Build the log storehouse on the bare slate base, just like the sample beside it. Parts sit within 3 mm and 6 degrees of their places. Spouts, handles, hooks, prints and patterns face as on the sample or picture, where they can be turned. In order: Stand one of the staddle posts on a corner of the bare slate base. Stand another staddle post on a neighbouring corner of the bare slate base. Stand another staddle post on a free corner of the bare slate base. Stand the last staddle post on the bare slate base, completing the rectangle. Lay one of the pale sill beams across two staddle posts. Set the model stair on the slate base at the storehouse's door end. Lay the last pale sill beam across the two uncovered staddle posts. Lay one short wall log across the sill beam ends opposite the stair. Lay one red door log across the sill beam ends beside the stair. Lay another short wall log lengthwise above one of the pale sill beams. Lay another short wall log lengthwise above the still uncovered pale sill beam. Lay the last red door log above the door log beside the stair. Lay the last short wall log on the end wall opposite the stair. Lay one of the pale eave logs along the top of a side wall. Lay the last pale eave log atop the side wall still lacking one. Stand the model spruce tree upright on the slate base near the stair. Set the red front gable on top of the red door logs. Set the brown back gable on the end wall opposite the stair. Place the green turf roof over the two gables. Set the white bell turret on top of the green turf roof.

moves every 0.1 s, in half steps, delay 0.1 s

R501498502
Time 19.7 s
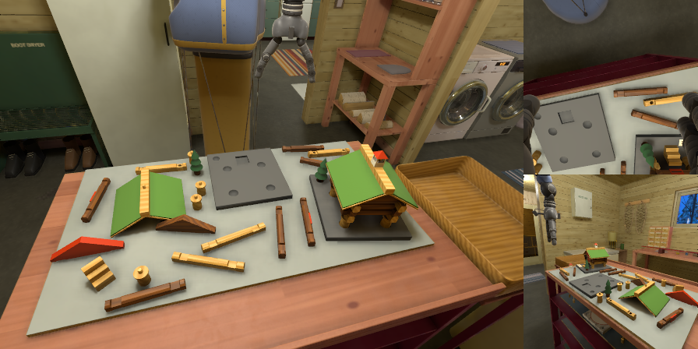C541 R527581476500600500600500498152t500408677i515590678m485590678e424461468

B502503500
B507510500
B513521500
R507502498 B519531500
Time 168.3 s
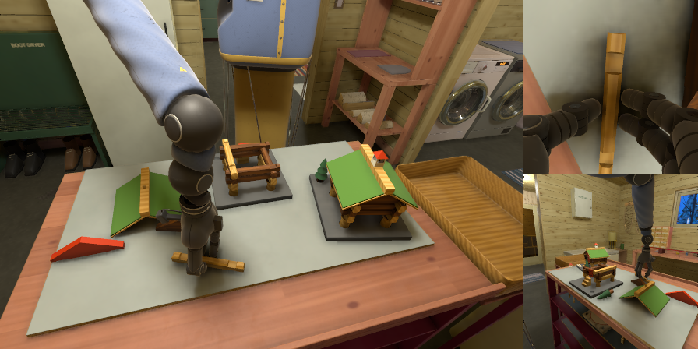C541 R475643337500600499512501599019t500478677i515520678m485519678e418512420

Rt500505500i500494500m500494500
Rt500502499i500498499m500498499
Rt500506498i500496498m500495498
Rt500510496i500493497m500493497
Rt500510496i500493497m500492497
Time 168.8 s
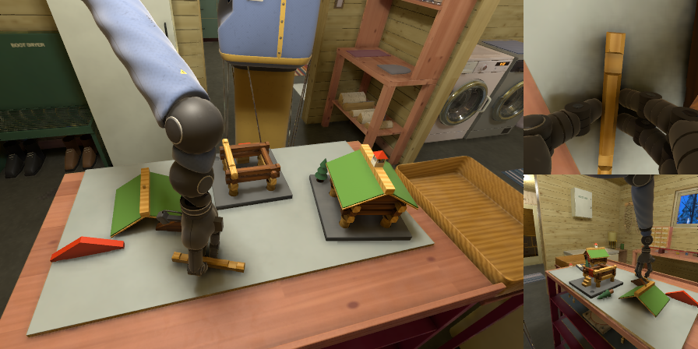C541 R475644337500600499512501599014t500480677i515517678m485517679e418513420

R501498502t500511496i500492497m500491497
R501494502
R501478502
R501458502
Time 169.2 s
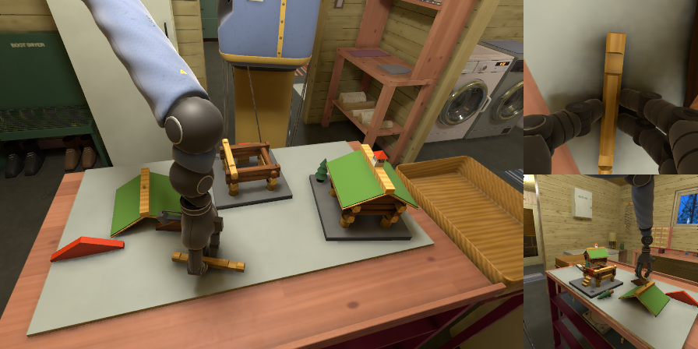C541 R475643337500600499512501599013t500481677i515517678m485516679e418513420

R501436502
R501420502
R507416512e497454503
R512420524502502501500e492454506
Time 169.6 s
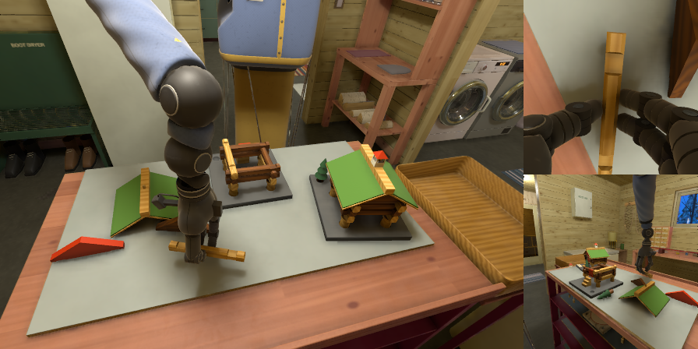C541 R475630337500600499512501599013t500481677i515517678m485516679e415506421

R525430548502508501500e479462511
R534438567500516500500e474470512
R536452576502526501500
R537462578502534501500e481480509
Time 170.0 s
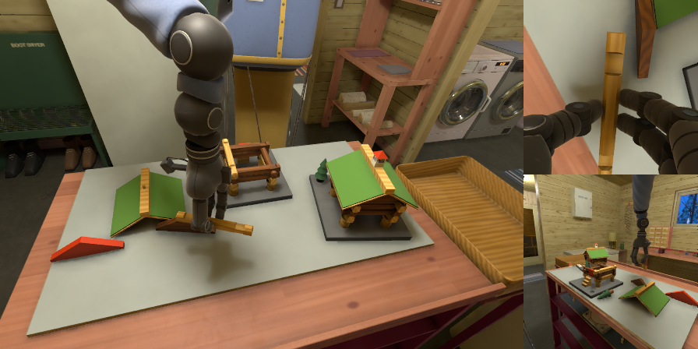C541 R480616348500600499520501598013t500481677i515517678m485516679e410496424

R537472578502536501500e490472508
R539478579502538499500e490476508
R539484579502538499500e498472506
R537484578502536501500e498474506
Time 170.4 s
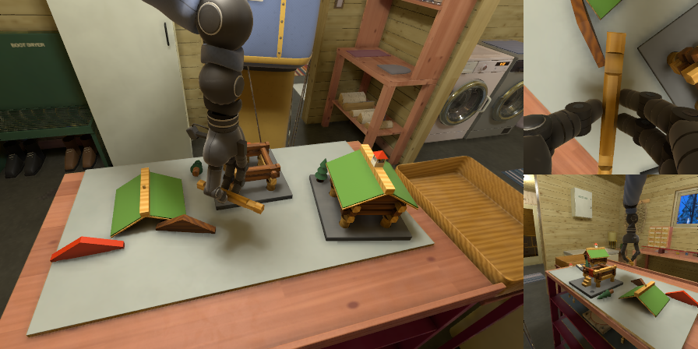C541 R487611362500600499543501590013t500481677i515517678m485516679e405490426

R537484580502536501500e497488503
R539488580502538499500e491508502
R539490579501536498500e498498501
R537494578502536501500e510478501
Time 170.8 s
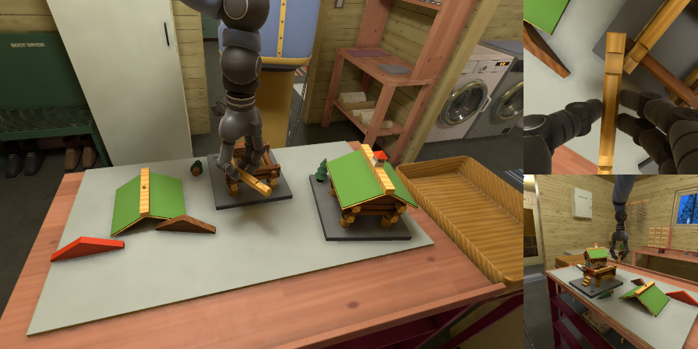C541 R496608381500600499568501573013t500481677i515517678m485516679e404486427

R539492580502538501500e513482499
R541494581502538501500e509500496
R539498580502536501500e508512494
R537500578502536499500e508514494
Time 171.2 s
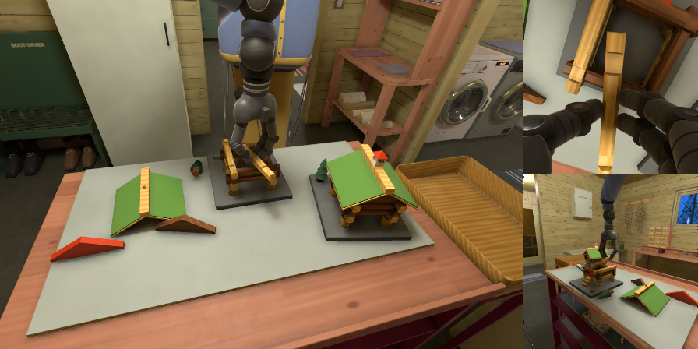C541 R503608397500600499585501552013t500481677i515517678m485516679e406482427

R537502578502534499500
R536504576500530500500
R534508567500522500500
R527512555502512501500
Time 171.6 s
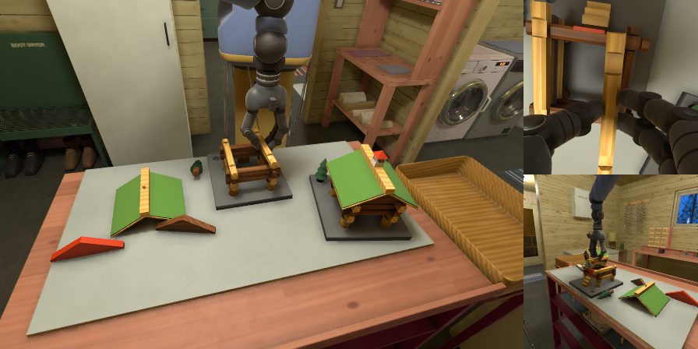C541 R510609414500600499595500530013t500481677i515517678m485516679e410485426

R516516533502506501500
R509518515
R503512505
hold
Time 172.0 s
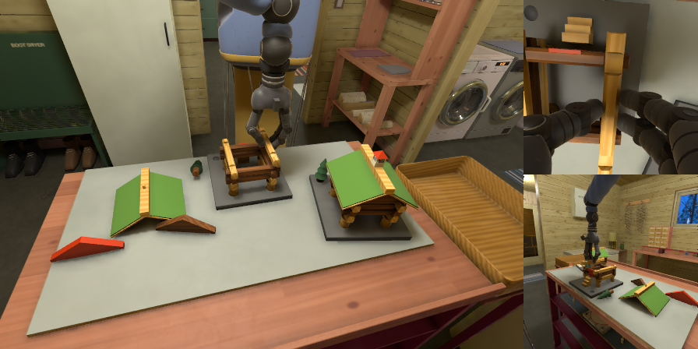C541 R513613419500600500596500526013t500481677i515517678m485516679e413488424

hold
hold
R502504501501500498500
R502512501499500498500e489510501
R500518500499498498500e494514500
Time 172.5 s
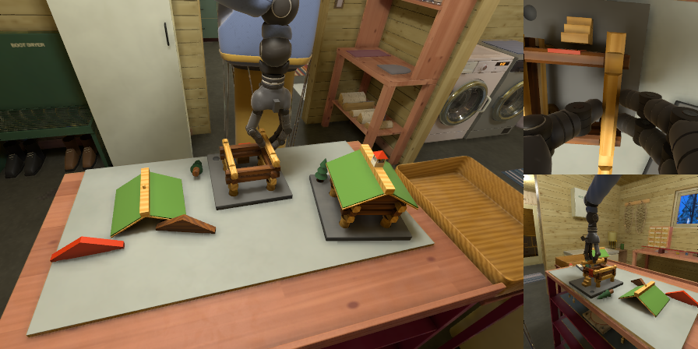C541 R513613419500600500596500527013t500481677i515517678m485516679e412489424

R501516502e496516499
R503516503e494516498
R503514503e494516498
R501510502e496514499
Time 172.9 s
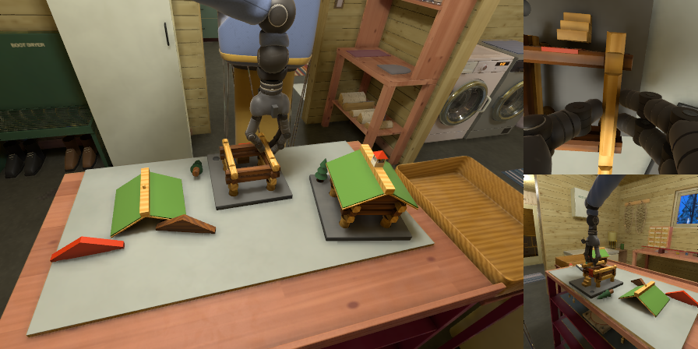C541 R513617419501600500596499527013t500481677i515517678m485516679e412492424

R501506502e498510499
Re500504500
hold
hold
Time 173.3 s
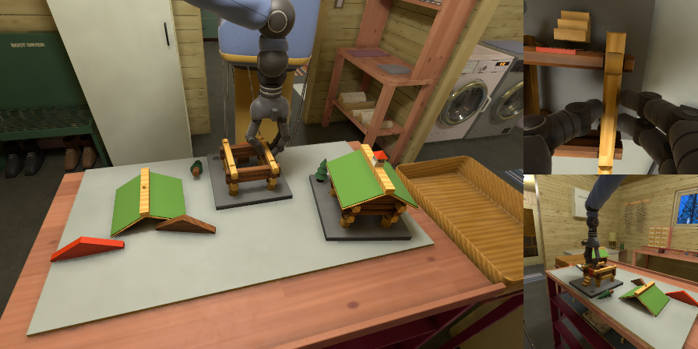C541 R513620419501600500596499527013t500481677i515517678m485516679e412493423

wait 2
Rt500508497i500494498m500493497
Rt500503499i500498499m500498499
Rt500499500i500501500m500501500
Rt500498500i500502500m500502500
Rt500497500i500503500m500503500
Rt500496500i500504500m500504500
Rt500496500i500504500m500505500
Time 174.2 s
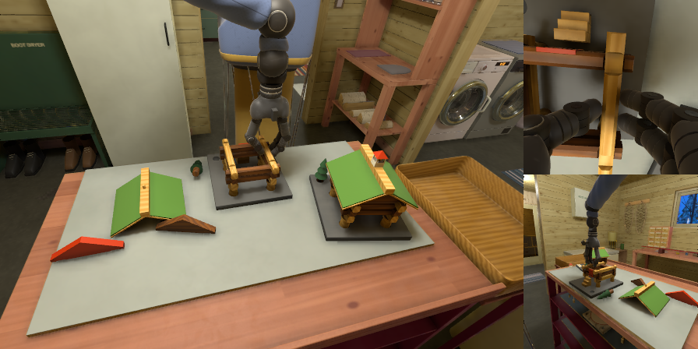C541 R513619419501600500596499527018t500478677i515519678m485519679e412493423

Rt500498500
hold
hold
R501496502
R501484502
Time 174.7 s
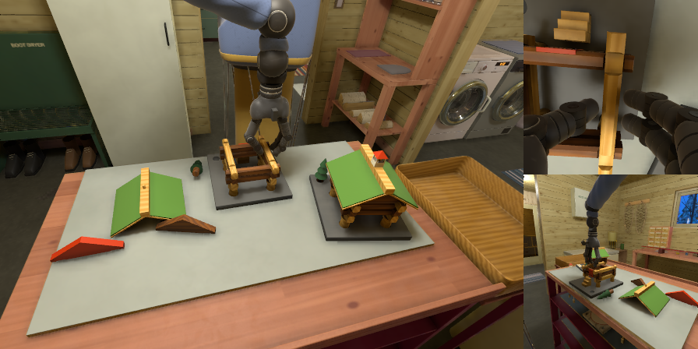C541 R513619419501600500596499527026t500475677i515523678m485524679e412493423

R499468502
R493458504
R479456509t500497500i500504500m500503500
R453460515496502499500t500489500i500511500m500511500e443474527
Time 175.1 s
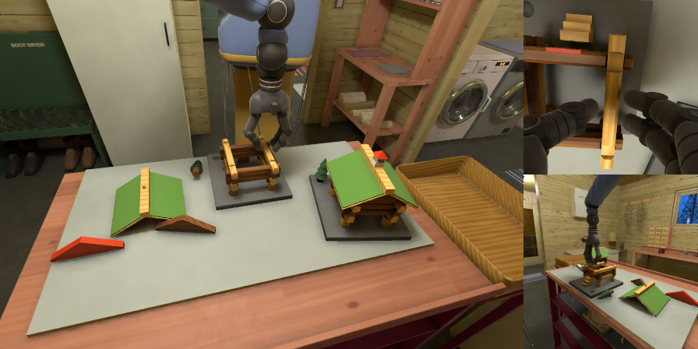C541 R512614419501600500596499527026t500475677i515523678m485524679e410490425

R428468521492506498500e416478538
R410476526488508497500e400484548
R404480529486508498500
R406486529484508498500
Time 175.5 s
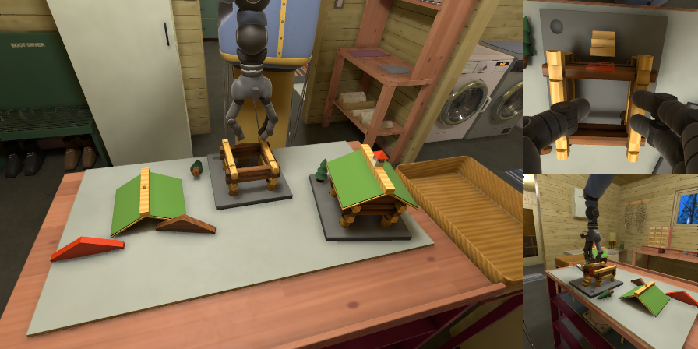C541 R501608422503600496597498525045t500465677i515533678m485533679e394484432

R406492529484508498500
R406502527484508498500e393512569
R404510529484508500500e396518572
R406524527484508500500e402532574
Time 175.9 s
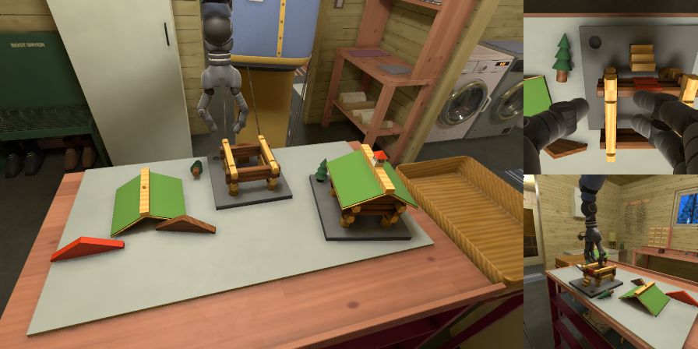C541 R479606427505599484598499519048t500464677i515534678m485535679e372485445

R414538527484508500500e409548571
R430552523485508500500e424556561
R450558518488508499500
R473560509492506500500
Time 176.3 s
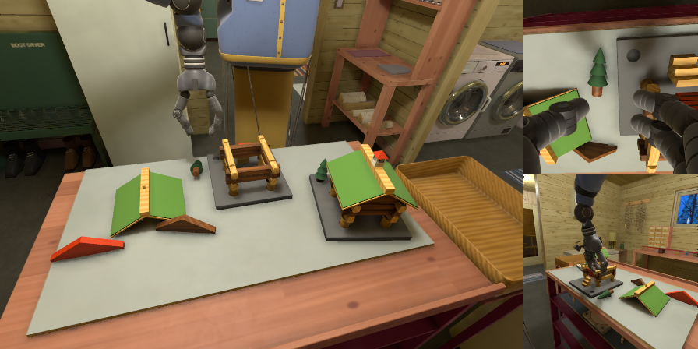C541 R459612432505596472599499514048t500464677i515534678m485535679e354493458

R488552505494504500500
R499540504
R503526503
R503512503
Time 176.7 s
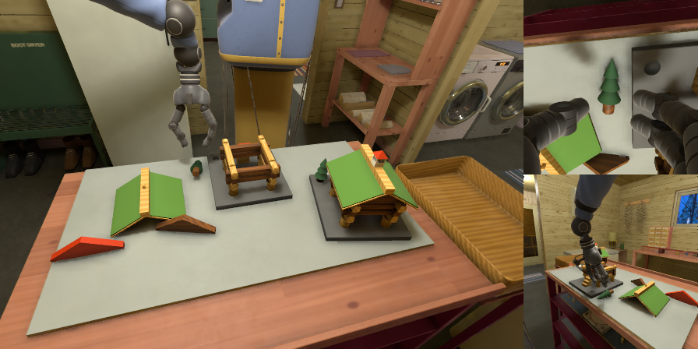C541 R453626433504594466600499510048t500464677i515534678m485535679e350504461

R501502502
hold
hold
R503512497
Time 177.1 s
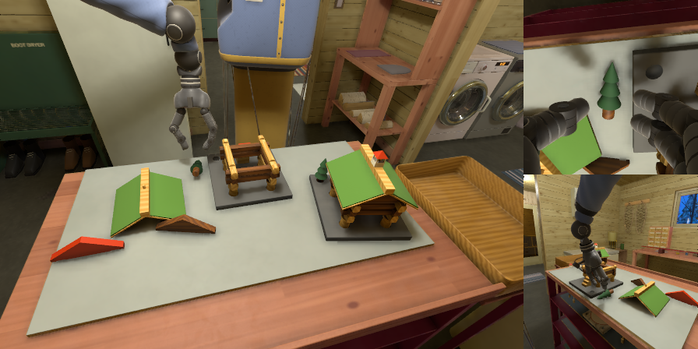C541 R453628433504594466600499510048t500464677i515534678m485535679e350506461

R504530491499500502500e501520496
R504542486e502526492
R505544483
R503540488
